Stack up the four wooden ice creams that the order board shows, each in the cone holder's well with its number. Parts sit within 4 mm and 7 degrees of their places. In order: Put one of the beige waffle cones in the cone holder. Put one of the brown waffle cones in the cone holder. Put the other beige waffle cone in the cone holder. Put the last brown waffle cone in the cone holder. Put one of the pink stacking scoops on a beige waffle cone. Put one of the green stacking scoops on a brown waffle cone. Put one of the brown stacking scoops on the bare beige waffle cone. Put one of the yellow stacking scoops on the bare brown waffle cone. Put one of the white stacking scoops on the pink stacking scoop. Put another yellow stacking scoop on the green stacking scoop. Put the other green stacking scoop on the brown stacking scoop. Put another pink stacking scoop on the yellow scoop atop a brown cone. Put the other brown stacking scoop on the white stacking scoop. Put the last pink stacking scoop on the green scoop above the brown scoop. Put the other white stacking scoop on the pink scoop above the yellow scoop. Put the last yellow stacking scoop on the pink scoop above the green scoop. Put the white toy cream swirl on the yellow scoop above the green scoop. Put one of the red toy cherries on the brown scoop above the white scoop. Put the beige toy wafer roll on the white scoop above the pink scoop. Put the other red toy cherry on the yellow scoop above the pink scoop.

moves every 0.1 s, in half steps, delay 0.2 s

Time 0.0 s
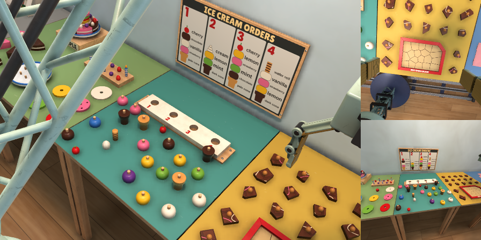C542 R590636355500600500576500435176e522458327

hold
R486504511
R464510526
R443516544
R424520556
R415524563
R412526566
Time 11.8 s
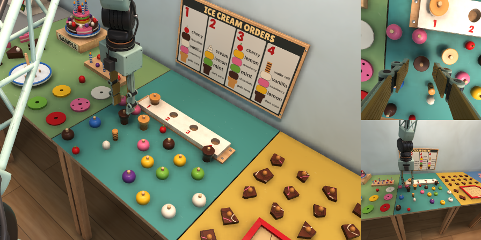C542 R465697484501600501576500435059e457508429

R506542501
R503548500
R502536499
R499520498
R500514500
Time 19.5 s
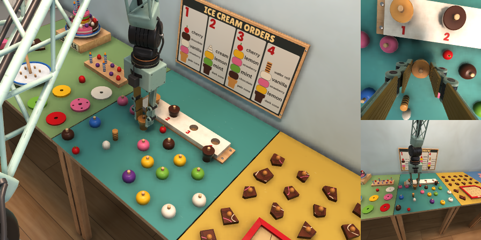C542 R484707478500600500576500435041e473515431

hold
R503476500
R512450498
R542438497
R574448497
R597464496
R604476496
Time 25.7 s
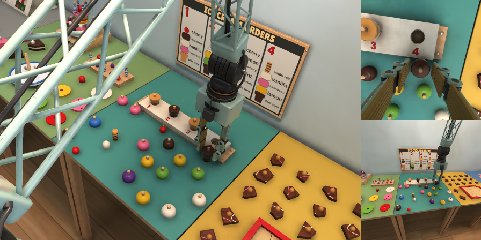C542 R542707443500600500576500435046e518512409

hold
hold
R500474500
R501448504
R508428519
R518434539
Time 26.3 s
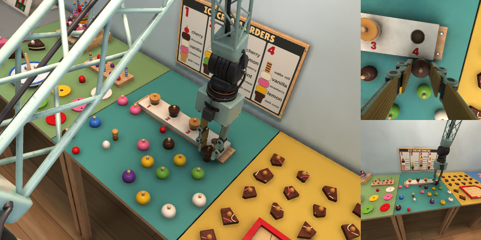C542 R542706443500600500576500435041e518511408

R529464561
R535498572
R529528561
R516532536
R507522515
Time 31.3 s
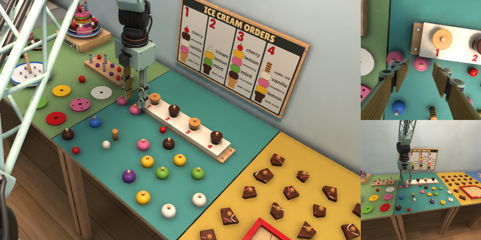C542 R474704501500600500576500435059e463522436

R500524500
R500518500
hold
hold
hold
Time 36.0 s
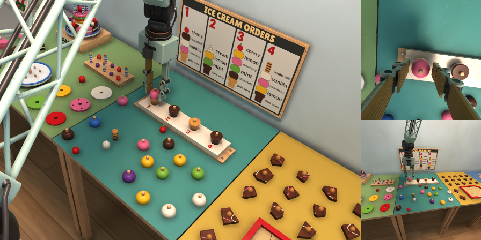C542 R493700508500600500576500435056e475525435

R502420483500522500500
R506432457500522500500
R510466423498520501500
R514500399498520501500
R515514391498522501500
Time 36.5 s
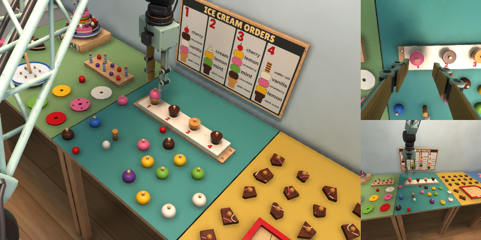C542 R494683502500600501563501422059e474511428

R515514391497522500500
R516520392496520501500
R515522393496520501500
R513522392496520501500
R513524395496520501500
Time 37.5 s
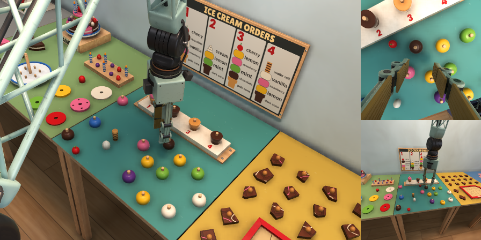C542 R501694446500600502528502404059e487496413

R510534420496522501500
R506532444497520500500
R502522468497516500500
R499512486
hold
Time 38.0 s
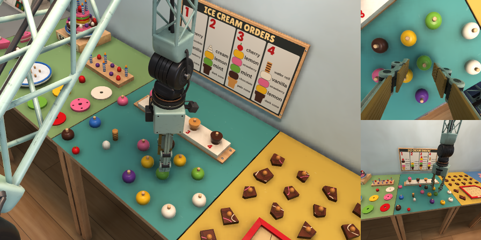C542 R504702425500600501509501400059e497500412

hold
hold
R500526497
R502548496
R502554499
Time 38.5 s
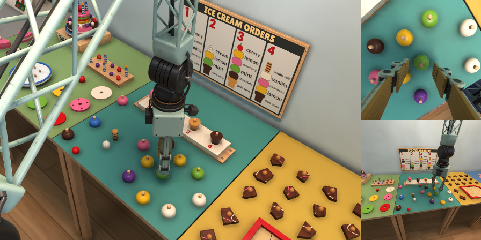C542 R503703424500600500508500400059e498501412

R499540498
R500524500
R500516500
hold
hold
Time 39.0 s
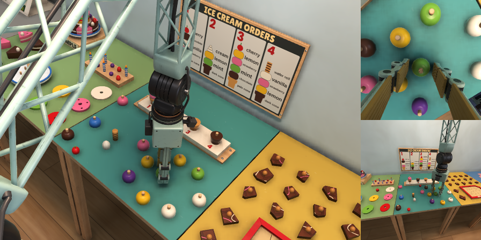C542 R504714424500600500508500400059e501511418

R500500500
R500500500500500500473
hold
hold
hold
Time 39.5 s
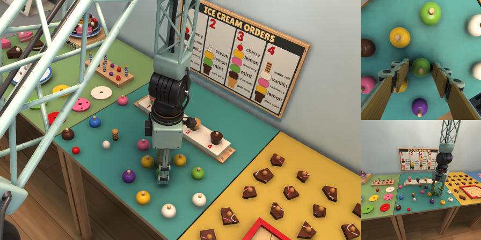C542 R504714424500600500508500400059e501512418

hold
hold
hold
hold
R501478507
R503458520
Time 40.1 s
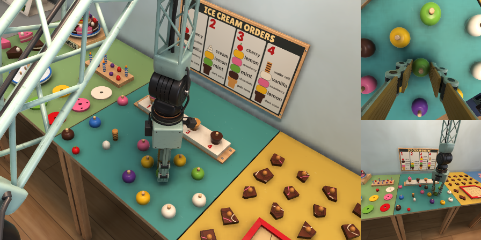C542 R504714424500600500508500400041e501512418

R506450549
R509458578
R511462596
R510466599
R510472599
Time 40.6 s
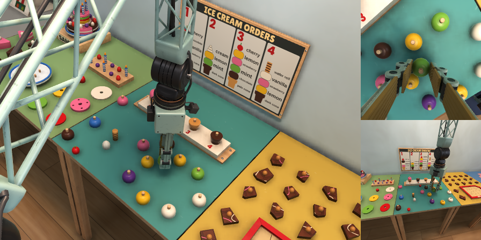C542 R505705433500600500508500400041e496504416

R512474601
R512476601
R510478602
R510482602
R512484601
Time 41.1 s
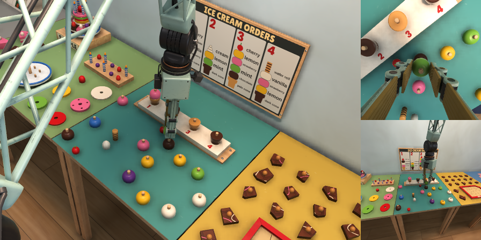C542 R508697460500600498508498400041e490504418

R511488596
R510492589
R508504571
R505512547
R502510522
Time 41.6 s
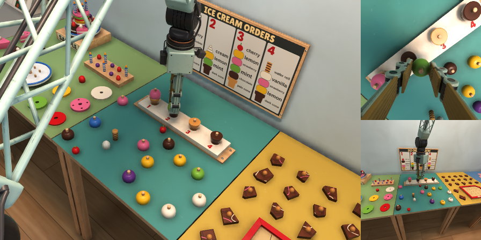C542 R511693486500600498508498400041e488512424

hold
hold
hold
R502506499
R502512499
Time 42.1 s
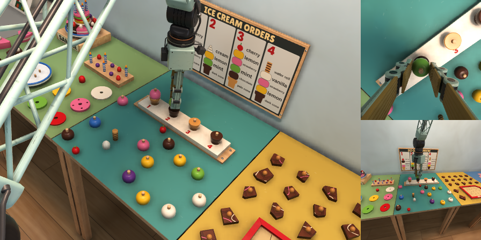C542 R512694492500600500508500400041e487515426

R502516499
R500514500
R500514500
R500514500
R500512500
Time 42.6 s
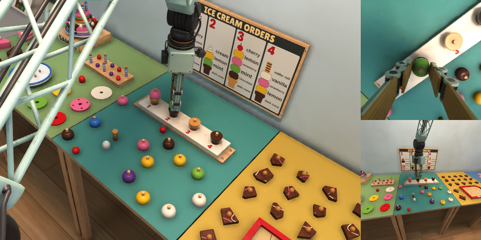C542 R512697492500600500508500400041e488517427

R500506500
hold
hold
R500502500500500500514
hold
hold
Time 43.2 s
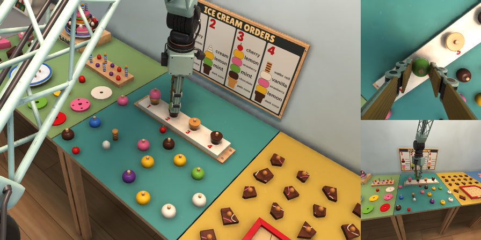C542 R512699492500600500508500400041e488519428

hold
hold
hold
R500486500
R500462500
R500436490500500500503
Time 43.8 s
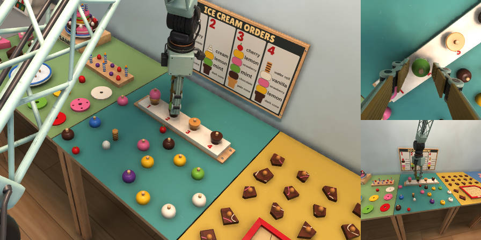C542 R512699492500600500508500400056e488519428

R499422473
R495438445
R492474419
R489516404
R490540401
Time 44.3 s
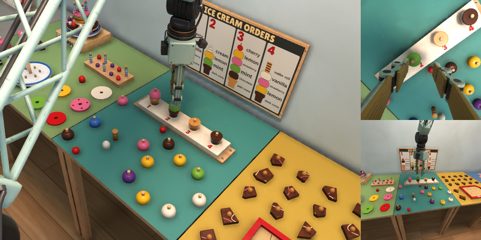C542 R511684484500600501508501400059e487505420

R490554408
R492564419
R494564441
R495554465
R497534484
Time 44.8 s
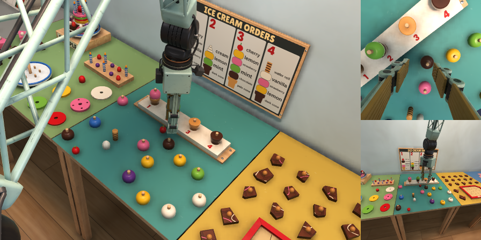C542 R509697460500600501508501400059e490502417

R499516496
hold
hold
hold
R500524500
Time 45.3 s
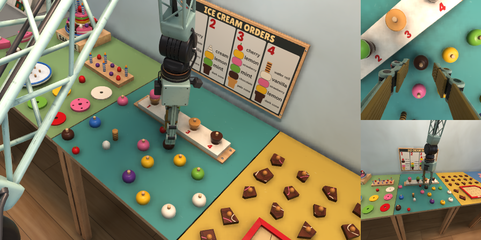C542 R508703457500600500508500400059e492508420

R500546500
R500554500
R502540499
R502524499
R500516500
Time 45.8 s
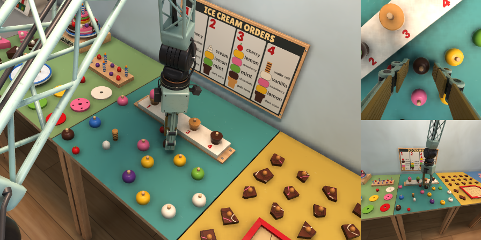C542 R508711457500600499508499400059e494514423

hold
hold
hold
R500500500500500500473
hold
hold
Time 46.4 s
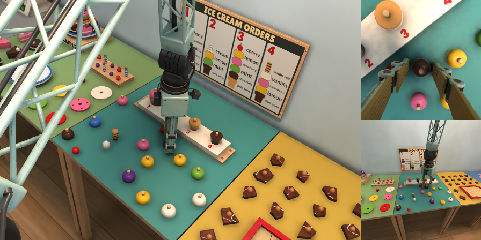C542 R508714457500600500508500400059e494517425

hold
hold
hold
hold
hold
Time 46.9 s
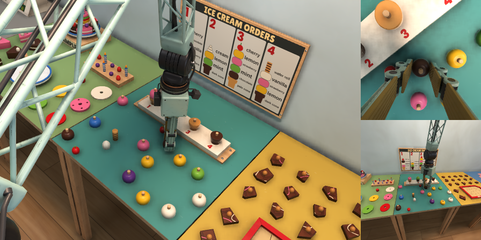C542 R508714457500600500508500400042e494517425

R501476502
R505452503
R520428515
R538426531
R555432546
R565446556
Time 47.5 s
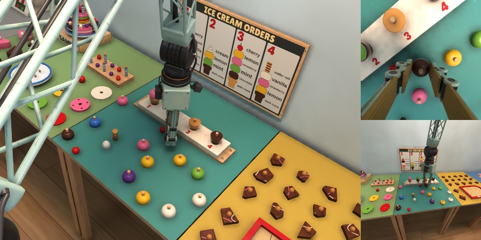C542 R510705459501600501508501400042e494510421

R570464559
R568480556
R553500544
R534514529
R516514513
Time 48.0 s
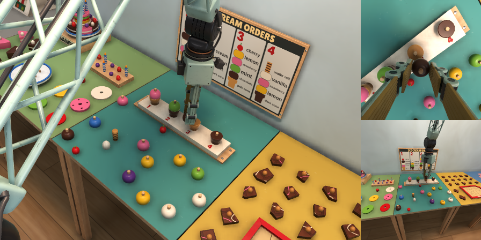C542 R526692472499600499508499400042e499508417

hold
hold
hold
R501506502
R501512502
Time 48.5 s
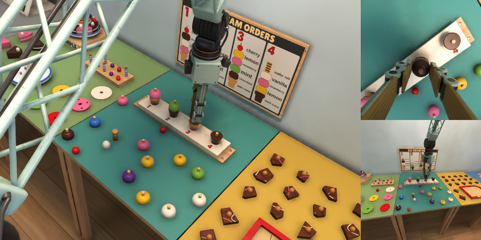C542 R531694476500600500508500400042e502511418

R500516500
R500516500
R502514499
R502514499
R500510500
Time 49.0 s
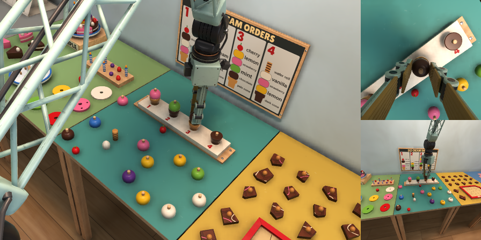C542 R531697476500600500508500400042e502513419

R500506500
hold
R500502500
hold
hold
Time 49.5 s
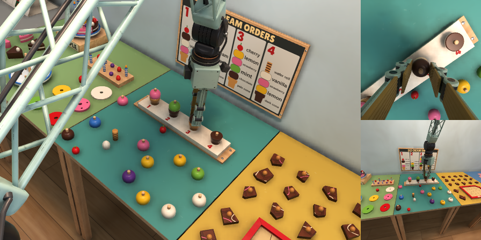C542 R531699476500600500508500400042e503515419

R500502500500500500514
hold
hold
hold
hold
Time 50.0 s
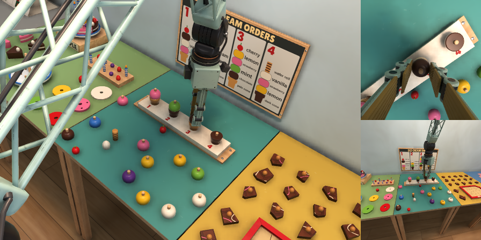C542 R531699476500600500508500400047e503515419

hold
R500486500
R500460500
R496436488500500500503
R489426470
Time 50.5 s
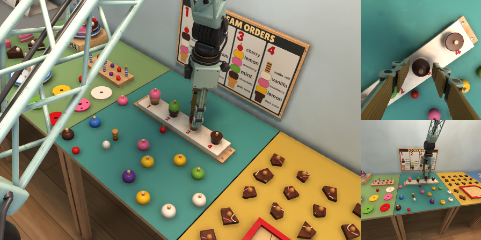C542 R531698476500600500508500400056e502514419

R481446444
R472486417
R468524403
R467544401
R469550410
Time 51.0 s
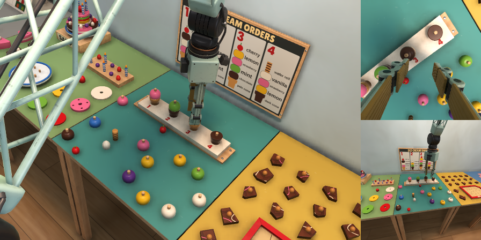C542 R526687462500600501508501400059e499499410

R472556417
R476554432
R484546454
R491532476
R495514491
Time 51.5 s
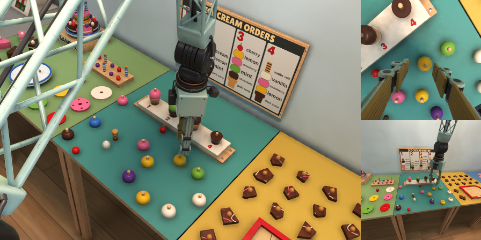C542 R519700441500600501508501400059e502501410

hold
hold
hold
R502524499
R502548499
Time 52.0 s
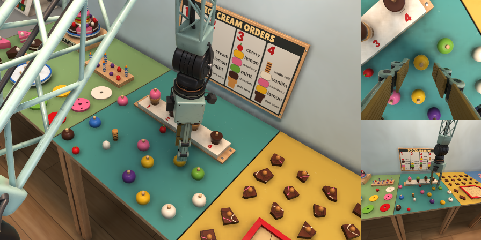C542 R518703439500600500508500400059e503504412

R502556499
R500540500
R500524500
R501516502
hold
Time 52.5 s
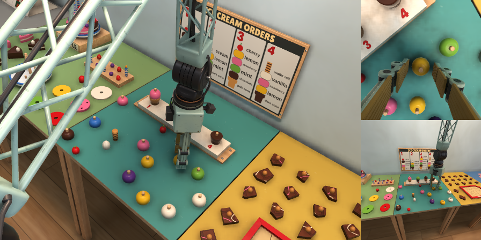C542 R518713439500600499508499400059e506513416

hold
hold
R500500500500500500473
hold
hold
hold
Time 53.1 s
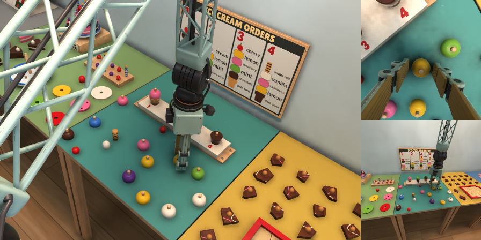C542 R518714439500600500508500400059e506514417

hold
hold
hold
hold
R500478500
R504454502
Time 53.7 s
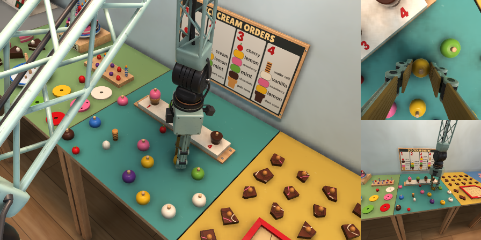C542 R518714439500600500508500400041e506514417

R520438512
R543438527
R561446541
R572454548
R575466552
